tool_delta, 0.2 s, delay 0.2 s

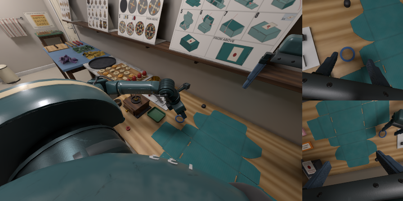R 321 169 200, 0 100 0, -72 0 69, 110. L 163 428 355, 48 86 14, 28 0 -96, 70. Base. Head 44 44. Camera 533, 0 70 71, 100 0 0

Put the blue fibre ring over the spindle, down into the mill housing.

R500500500 L480484532500501500500
